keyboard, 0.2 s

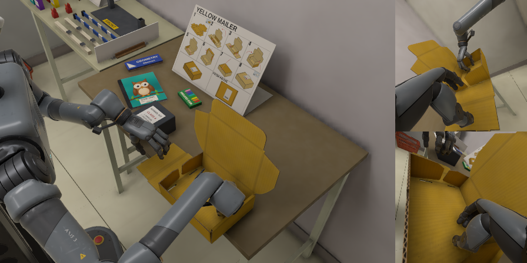R 71 994 638, 2 100 0, 6 0 100, 28, tips 17 24 123, 25 67 124, 6 70 124, -15 71 121. L -151 942 812, 32 93 -15, -84 35 40, 68, tips 17 -4 123, 27 -88 125, 6 -89 124, -16 -89 121. Base. Camera 1833, 0 72 69, 100 0 0

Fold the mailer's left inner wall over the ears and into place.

R> thumb 0 1 0 L> a33 f14 w9 k3 e3 l7 x9 thumb 0 4 0 index 0 -4 0 middle 0 -1 0 ring 0 2 0
